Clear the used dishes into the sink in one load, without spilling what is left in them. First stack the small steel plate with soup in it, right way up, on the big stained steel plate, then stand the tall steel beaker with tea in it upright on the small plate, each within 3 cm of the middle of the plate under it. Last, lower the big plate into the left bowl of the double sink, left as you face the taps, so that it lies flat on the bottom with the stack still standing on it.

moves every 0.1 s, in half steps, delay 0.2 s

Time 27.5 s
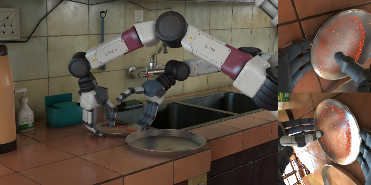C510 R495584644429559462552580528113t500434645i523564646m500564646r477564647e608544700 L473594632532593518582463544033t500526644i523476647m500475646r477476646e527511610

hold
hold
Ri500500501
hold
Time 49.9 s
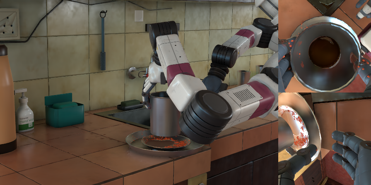C510 R552584628461584463562554558026t500477645i523521647m500521647r477521646e623517711 L522564600506589545599500486089t500556645i523450647m500449647r477453647e540556511

L498512500
hold
hold
hold
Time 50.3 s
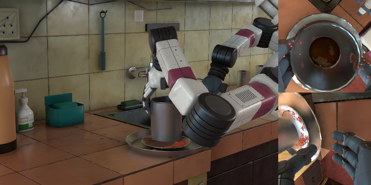C510 R552584628461584463562554558026t500477645i523521647m500521647r477521646e624517711 L522568599507589545599499485089t500556645i523450647m500449647r477453647e542557509

hold
hold
hold
hold
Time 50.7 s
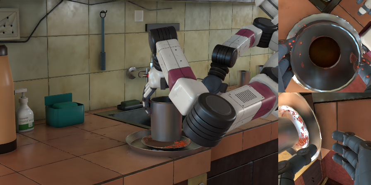C510 R552584628461584463561554558026t500477645i523521647m500521647r477521646e624517711 L522568599507589545599499485089t500556645i523450647m500449647r477453647e542557509

hold
hold
hold
hold
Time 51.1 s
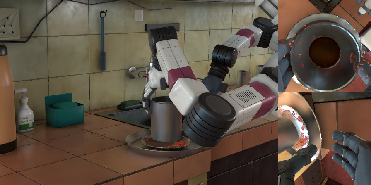C510 R552583628461584463561554558026t500477645i523521647m500521647r477521646e624517711 L522568599507589545599499485089t500556645i523450647m500449647r477453647e542557509

hold
hold
hold
hold
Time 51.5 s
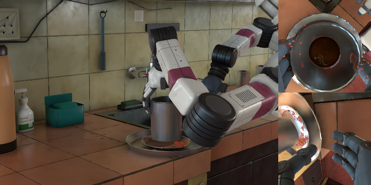C510 R552583628461584463561554558026t500477645i523521647m500521647r477521646e624517711 L522568599507589545599499485089t500556645i523450647m500449647r477453647e542557509

hold
hold
hold
hold
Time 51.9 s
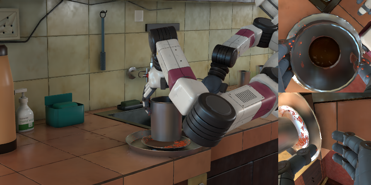C510 R552583628461584463561554558026t500477645i523521647m500521647r477521646e624517711 L522568599507589545599499485089t500556645i523450647m500449647r477453647e542557509

hold
hold
hold
hold
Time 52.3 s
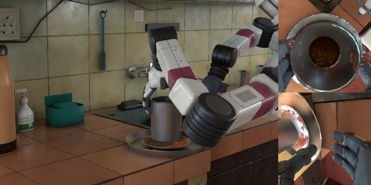C510 R552583628461584463561554558026t500477645i523521647m500521647r477521646e624517711 L522568599507589545599499485089t500556645i523450647m500449647r477453647e542557509

hold
hold
hold
hold
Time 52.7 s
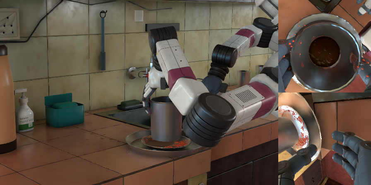C510 R552583628461584463561554558026t500477645i523521647m500521647r477521646e624517711 L522568599507589545599499485089t500556645i523450647m500449647r477453647e542557509

hold
hold
hold
hold
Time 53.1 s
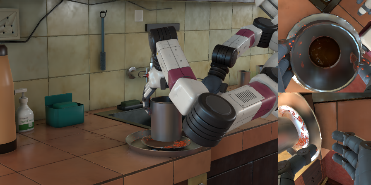C510 R552583628461584463561554558026t500477645i523521647m500521647r477521646e624517711 L522568599507589545599499485089t500556645i523450647m500449647r477453647e542557509

hold
hold
hold
hold
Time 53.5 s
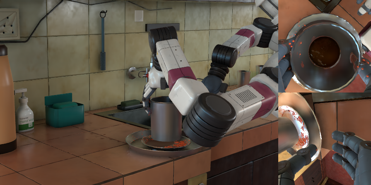C510 R552583628461584463561554558026t500477645i523521647m500521647r477521646e624517711 L522568599507589545599499485089t500556645i523450647m500449647r477453647e542557509

hold
hold
hold
hold
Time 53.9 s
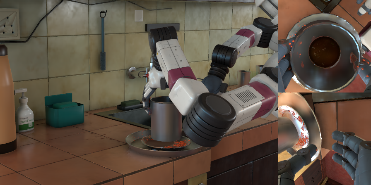C510 R552583628461584463561554558026t500477645i523521647m500521647r477521646e624517711 L522568599507589545599499485089t500556645i523450647m500449647r477453647e542557509

hold
hold
hold
hold
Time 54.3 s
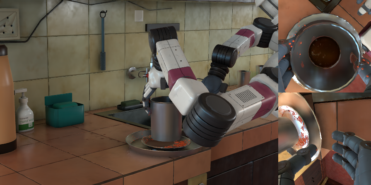C510 R552583628461584463561554558026t500477645i523521647m500521647r477521646e624517711 L522568599507589545599499485089t500556645i523450647m500449647r477453647e542557509

hold
hold
hold
hold
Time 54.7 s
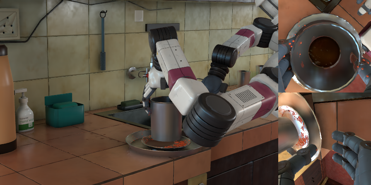C510 R552583628461584463561554558026t500477645i523521647m500521647r477521646e624517711 L522568599507589545599499485089t500556645i523450647m500449647r477453647e542557509

hold
hold
hold
hold
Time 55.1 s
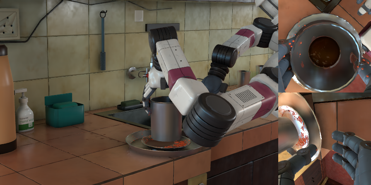C510 R552583628461584463561554558026t500477645i523521647m500521647r477521646e624517711 L522568599507589545599499485089t500556645i523450647m500449647r477453647e542557509

hold
L500502500
L500506500
L502510500
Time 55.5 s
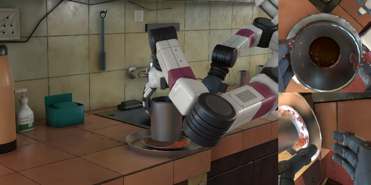C510 R552583628461584463561554558026t500477645i523521647m500521647r477521646e624517711 L522568599507589545599499485089t500556645i523450647m500449647r477453647e542557509

L502512500
L500510500
L500508500
L500504500
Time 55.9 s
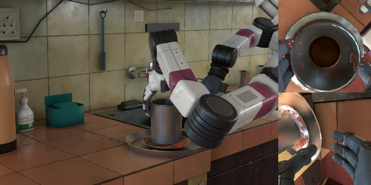C510 R552583628461584463561554558026t500477645i523521647m500521647r477521646e624517711 L522570599507589545599499485089t500556645i523450647m500449647r477453647e543558509

L500504500
L500504500
L500504500
hold
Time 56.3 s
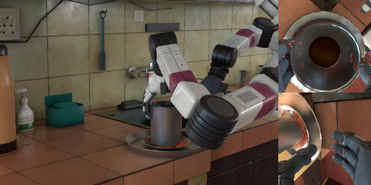C510 R552583628461584463561554558026t500477645i523521647m500521647r477521646e624517711 L522572599507589545599499485089t500556645i523450647m500449647r477453647e543558508

L500502498
hold
L502502500
hold
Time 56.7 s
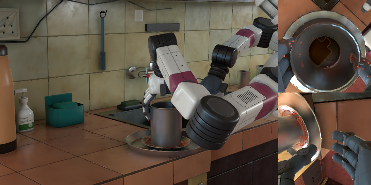C510 R553583628461584463561554558026t500477645i523521647m500521647r477521646e624517711 L522572599507589545599499485089t500556645i523450647m500449647r477453647e543558508

L500502500
L500502498500500500500
L500504500t500489501i500507500m500507500r500505500
Lt500496501i500502500m500502500r500502500
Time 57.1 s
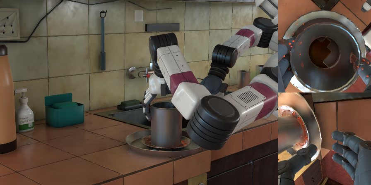C510 R553583628461584463561554558026t500477645i523521647m500521647r477521646e624517711 L522572599507589545599500485089t500556645i523450647m500449647r477453647e544558508

Lt500501500i500499500m500499500r500499500
Lt500502500i500498500m500498500r500498500
Lt500503500i500497500m500497500r500497500
Lt500504500i500496500m500496500r500496500
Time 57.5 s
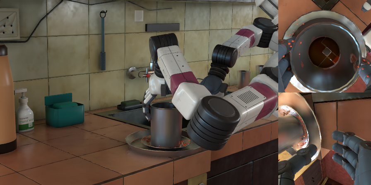C510 R553584628461584463561554558026t500477645i523521647m500521647r477521646e624517711 L522573599507589545599500485091t500557645i523449646m500448646r477452647e544559508

Lt500510500i500488500m500489500r500486500
Li500488500m500489500r500485500
hold
Li500496500
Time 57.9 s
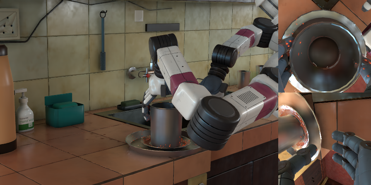C510 R553583628461584463561554558026t500477645i523521647m500521647r477521646e624517711 L522573599507589545599500485106t500564645i523441647m500440647r477442647e544559508

hold
Lt500499500
hold
hold
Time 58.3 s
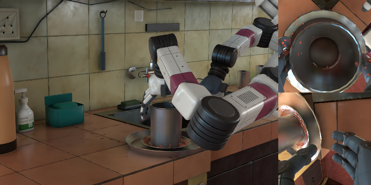C510 R553583628461584463561554558026t500477645i523521647m500521647r477521646e624517711 L522573599507589545599500485115t500568645i523435647m500435647r477435647e544559508

L498498492
L496498480
L493496465
L491494453
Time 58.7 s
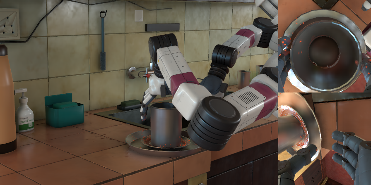C510 R552583628461584463561554558026t500477645i523521647m500521647r477521646e624517711 L522573598507589545599500485114t500567645i523434647m500435647r477435647e544559507

L487494447498498498500
L485498448498494498500t500495500i500504500m500504500r500504500
L485502458495492497500t500488500i500512500m500512500r500512500
L485504466495490497500t500488500i500512500m500512500r500512500
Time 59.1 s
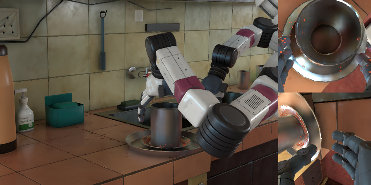C510 R553583628461584463561554558026t500477645i523521647m500521647r477521646e624517711 L520572588507589545599499486114t500567645i523435647m500435647r477435647e549562505

L482506473493490495500t500491500i500512500m500512500r500512500
L481506475493488495500t500494500i500512500m500512500r500512500
L482508479493486493500t500495500i500512500m500512500r500512500
L482510479493484493500t500494500i500512500m500512500r500512500
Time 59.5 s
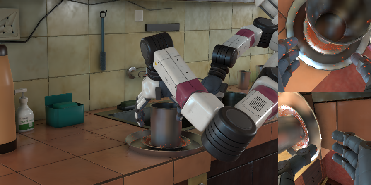C510 R553583628461584463561554558026t500477645i523521647m500521647r477521646e624517711 L516573581507591542600496494089t500556645i523448647m500449647r477449647e552564503

L482510479493484493500t500492500i500512500m500512500r500512500
L480510480491484494500t500490500i500512500m500512500r500512500
L480512480491484494500t500490500i500512500m500512500r500512500
L480512482491484494500t500490500i500512500m500512500r500512500
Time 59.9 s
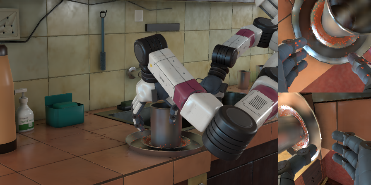C510 R553583628461584463561554558026t500477645i523521647m500521647r477521646e624517711 L512575576507592538599491505068t500549645i523463647m500463647r477463647e552563503

L478512482491480494500t500489500i500505500m500505500r500505500
L479512486490480492500t500488500i500505500m500505500r500505500
L480512492490480492500t500488500i500503500m500503500r500503500
L483510497490480492500t500488500i500503500
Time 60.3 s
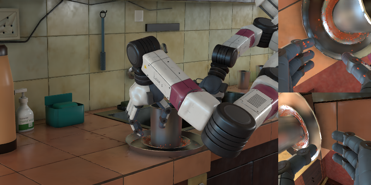C510 R553583628461584463561554558026t500477645i523521647m500521647r477521646e624517711 L508577573507594533598487517047t500540645i523474647m500474647r477474647e552561503

L484510501490478492500t500495499i500504499m500504499r500504499
L485510505488478492500t500497500i500501500m500501500r500501500
L484510509488478492500t500496499i500502500m500502500r500502500
L486508511490478492500t500490497i500504499m500504499r500504499
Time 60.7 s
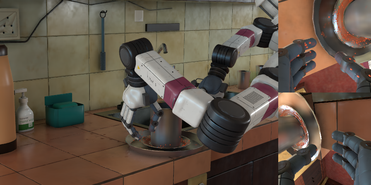C510 R553583628461584463561554558026t500477645i523521647m500521647r477521646e624517711 L505579571509596528593482533032t500528645i523477647m500477646r477477647e549559504

L486508511490478492500t500498500i500501500m500501500r500501500
Rt500498500i500502500m500501500r500502500 L486510511490478492500i500498500m500498500r500498500
R498502498 L486510513490478492500
R495504495502500500500t500499500i500501500m500501500 L486508513490478492500
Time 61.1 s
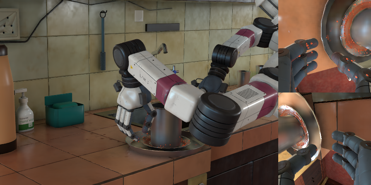C510 R553583628461584463561554558026t500477645i523521647m500521647r477521646e624517711 L501582574511597521583479551024t500522644i523480646m500480646r477480646e544556507

R490506490 L490510512490482492500
R487508488502500498500 L494512511493486493500
R485510487 L498510509495490497500
R485510487 L502508508498494498500
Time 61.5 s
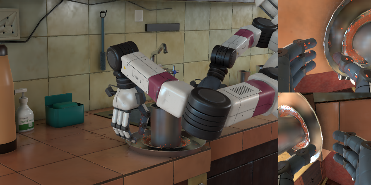C510 R551584627461585464562553558028t500476645i523523647m500522647r477523646e622517709 L499584576515598515574479564029t500524645i523477646m500478646r477477646e540554510

R485510487502500500500 L505510507
R485510487 L507510507
R485510485502500498500 L507510507
R487508486 L505508507
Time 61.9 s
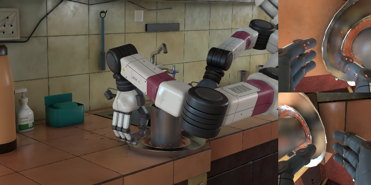C510 R548587624462586465562552559029t500476645i523523647m500522647r477523646e619518706 L499586578516598514571479567029t500524645i523477646m500477646r477477646e539553511

R490506490 L505508505
R493504493 L505506503
L502502502
hold
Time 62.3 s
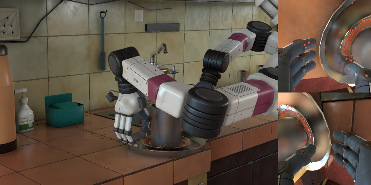C510 R545588621463586465563551559029t500476645i523523647m500522647r477523646e616520702 L500588579516598514571479567029t500524645i523477646m500477646r477477646e539553511

hold
R500506498i500499500m500499500 L500506500t500496500i500504500m500504500r500505500
R500510498t500504499i500497499m500497499r500498499 L502514498
R500516498t500503500i500497500m500496500r500497500 L502520498t500498500i500501500m500501500r500501500
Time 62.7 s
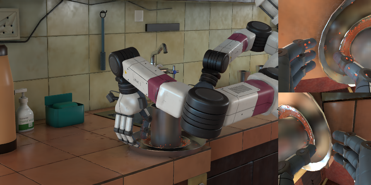C510 R545588621463586465563551559029t500476645i523523647m500522647r477523646e615520702 L501588579516598515571479567029t500524645i523477646m500477646r477477646e539553511

R500518498i500499500m500498500r500499500 L500522500t500496499i500501500m500501500r500501500
R500516498t500506498i500497499m500496499r500497499 L500520502t500497500i500503500m500503500r500503500
R500514498t500504500i500495500m500495500r500496500 L502518502t500496500i500505500m500504500r500505500
R500512500m500495500 L502512500t500496500m500504500
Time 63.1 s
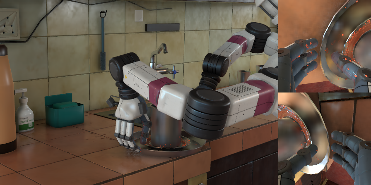C510 R545592621463586465563551559023t500479644i523520646m500519647r477521646e615521701 L501592579516598514571479567022t500520644i523480646m500480646r477481646e540554510

R500508500t500502501m500496500r500497501 L502508500t500496500i500505500m500504500r500505500
R500506500t500503501i500496500m500495500r500496500 L500506500t500496500i500505500m500504500r500505500
R500504498t500503500i500495500m500495500r500496500 Lt500496500i500505500m500504500r500505500
R500504498t500504500m500495500r500495500 Lt500496500i500505500m500504500r500505500
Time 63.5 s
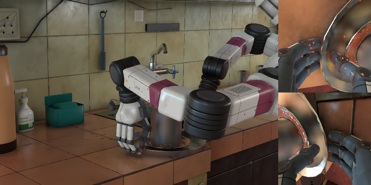C510 R545594621463586465563551559014t500483644i523516646m500514646r477517646e614523701 L501595579516598515571479567013t500516644i523486646m500485646r477486647e540554510

R498504500t500504500i500495500m500495500r500496500 Lt500496500i500505500m500504500r500505500
Rt500504500i500495500m500495500r500496500 Lt500496500i500505500m500504500r500505500
Rt500504500i500495500m500499500r500495500 Lt500496500i500505500m500505500r500505500
Rt500504500i500495500m500501499 Lt500496500i500504500m500501500
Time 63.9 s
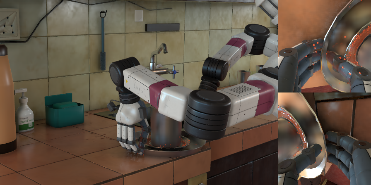C510 R545595621463586465563551559005t500487645i523510647m500509647r477512646e614523701 L501595579516598515571479567004t500512644i523491647m500489646r477492647e541554510

Rt500504500i500496500m500501499r500495500 Lt500496501
Rt500504500r500495500 Lt500496499i500502499m500504499r500502499
Rt500503498i500499499m500497499r500499499 Lt500491495i500505497m500507497r500505497
Rt500507496i500497498m500494498r500498498 Lt500489494i500506497m500509497r500506497
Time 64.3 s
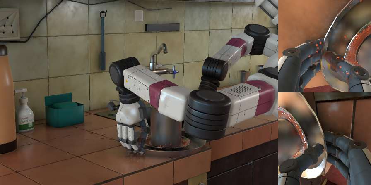C510 R545595621463586465563551559002t500490645i523505647m500510646r477507647e614523701 L501595579516598515571479567001t500509645i523495647m500490647r477495647e541554510

Rt500511494i500495497m500492497r500496497 L500500502t500490494
R500500498 L502500502t500489495i500507498m500509497r500506498
R498498498i500495498 L502498502
R498494498t500508497i500496499m500494498r500497499 L502496502
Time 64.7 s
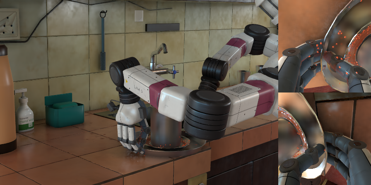C510 R545595620463586465563551559000t500492644i523503645m500508646r477505645e614523701 L501595579516598515571479567000t500508644i523495646m500491647r477496646e540554510

R498492498500500500500t500509496i500496498m500493497r500496499 L500492502t500488494i500507497m500510496r500507497
R500488498t500510495i500494497m500491497r500495498 L502488502t500488494i500508496
R500484498i500493497 L502484502
R500482498t500510495m500490496 L502482502m500511495r500508496
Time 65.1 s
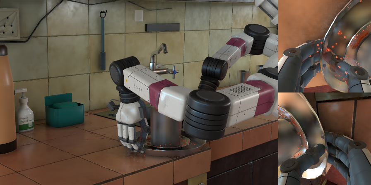C510 R544594620463587466563550559000t500493644i523504646m500509646r477506646e613523701 L501594580516598515571479567000t500507644i523495647m500491647r477496647e540554510

R498482498 L500482500
R498482498 L500484500
R498482500 L502486502
R498486500 L502488502
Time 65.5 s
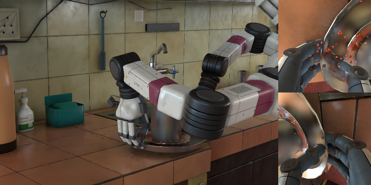C510 R544591620463587466563550559000t500493644i523504646m500509647r477506646e614522701 L501591579516598515571479567000t500507644i523496647m500491647r477496646e540554510

R500490498 L502490502
R500494498
hold
hold
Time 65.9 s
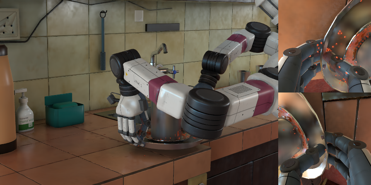C510 R545589620463587466563550559000t500493644i523504646m500509646r477506646e614521701 L501589579516598515571479567000t500507644i523496647m500491647r477496646e540553511

R500498502 L503498504
R501498506 L504498509
R505498513 L507498515
R508498519 L510498520
